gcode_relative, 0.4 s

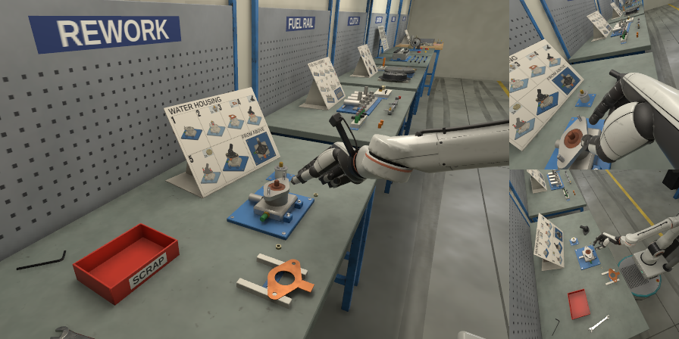R 612 -146 1016, 79 2 -62, 2 -100 -1, 10, tips 21 44 177, 22 89 178, 9 62 106, -14 57 94, -30 56 85. Base. Camera 349 588 1396, 44 -79 -43, -88 -48 0

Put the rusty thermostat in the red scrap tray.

G91 G1 X12.8 Y0.8 Z-5.2 A0.0 B0.0 C0.0 S10.1
